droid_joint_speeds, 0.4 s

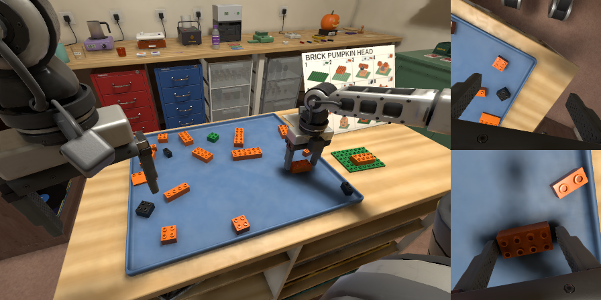R joints 69 86 -82 96 -93 78 31, 370 -487 809, 0 0 -100, -35 -94 0, 75. L joints 98 13 -76 105 -78 103 -86, 342 -9 997, 0 0 -100, 0 100 0, 110. Torso joints 339. Base. Camera 112 -47 1224, 65 -43 -62, -55 -84 0

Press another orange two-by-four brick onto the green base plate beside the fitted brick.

[-0.01, 0.00, -0.01, 0.01, -0.01, -0.03, 0.01, 0.32, 0.00, 0.00, 0.00, 0.00, 0.00, 0.00, 0.00, 0.00, 0.000, 0.000, 0.000, 0.000]
